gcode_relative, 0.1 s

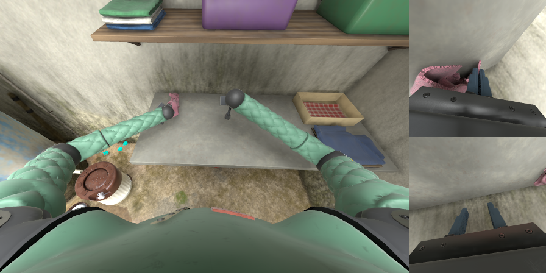R 769 -137 1012, 71 -1 -71, 0 100 0, 45. L 886 287 853, 78 27 -56, 20 75 63, 3. Base. Head 0 55. Camera 136 1 1570, 57 0 -82, 0 -100 0

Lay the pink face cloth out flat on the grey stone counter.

T1 G91 G1 X-2.3 Y-0.5 Z0.1 A-0.1 B-0.2 C0.2 S44.8
T2 G91 G1 X-0.9 Y0.3 Z3.5 A0.2 B0.3 C-0.5 S2.1
